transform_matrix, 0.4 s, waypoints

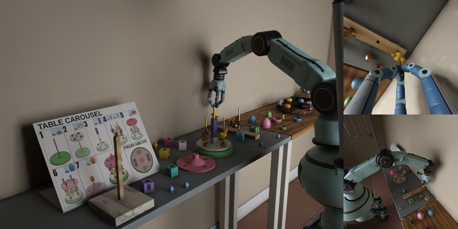R 575 -349 937, 12 -3 -99, 96 -24 13, 1, tips 0 -7 146, 9 5 146, -7 3 146. Base. Camera -99 1247 1354, 50 -83 -26, -86 -51 -2
matrix: 0.241 0.963 0.122 0.575 0.970 -0.239 -0.030 -0.349 0.000 0.126 -0.992 0.937; gripper: 0.001; thumb: 0.000 -0.007 0.146; index: 0.009 0.005 0.146; middle: -0.007 0.003 0.146
base: 0.000 0.000 0.000

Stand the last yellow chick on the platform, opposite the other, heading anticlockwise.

matrix: 0.141 0.983 0.116 0.573 0.990 -0.140 -0.020 -0.342 -0.003 0.118 -0.993 0.983; gripper: 0.000; thumb: 0.000 0.001 0.141; index: -0.004 -0.002 0.139; middle: 0.003 -0.002 0.139
